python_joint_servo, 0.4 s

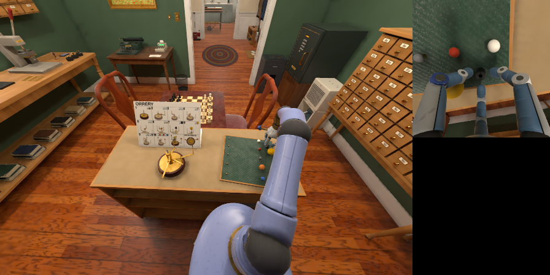R joints 21 59 -2 60 2 62 23, 625 -221 45, 0 1 -100, 70 -72 -1, 35, tips 0 -26 146, 22 12 146, -22 13 146. Torso joints 517. Base. Camera 19 155 741, 68 4 -74, 6 -100 0
arm.servo_j([0.364, 1.031, -0.027, 1.040, 0.037, 1.080, 0.406])
arm.gripper.move(0.035)
arm.move_thumb(0.000, -0.026, 0.146)
arm.move_index(0.022, 0.012, 0.146)
arm.move_middle(-0.022, 0.013, 0.146)
torso.move(0.517)
base.move(0.000, 0.000, 0.000)

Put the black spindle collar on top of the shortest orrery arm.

arm.servo_j([0.364, 1.053, -0.027, 1.053, 0.039, 1.042, 0.404])
arm.move_thumb(0.000, -0.026, 0.147)
arm.move_index(0.021, 0.012, 0.147)
